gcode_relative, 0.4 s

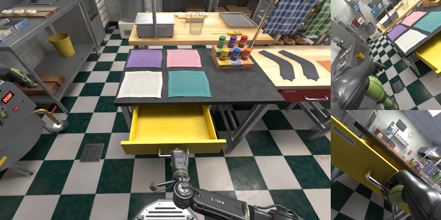R 367 -45 734, 45 -1 -89, 89 1 45, 0, tips 16 45 122, 24 53 125, 5 49 124, -10 43 56, -22 42 51. L 381 416 1127, 0 0 -100, -100 0 0, 96, tips 15 12 123, 21 -106 124, 4 -106 125, -13 -107 122, -28 -104 102. Base. Head 0 50. Camera 101 2 1410, 64 0 -77, 0 -100 0

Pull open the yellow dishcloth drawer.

T1 G91 G1 X-10.3 Y-0.1 Z0.0
